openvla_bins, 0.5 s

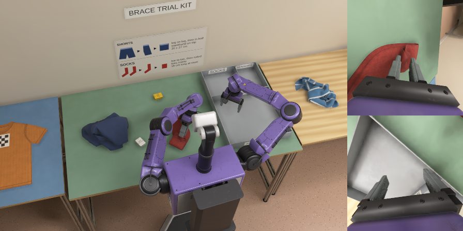R 324 -52 2068, -1 60 80, -89 -37 27, 93. L 51 106 2078, -31 90 31, -38 18 -91, 25. Base. Camera 1770, 1 -60 -80

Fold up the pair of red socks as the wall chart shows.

128 128 128 128 128 128 253 132 117 125 128 128 128 68 128 128 128
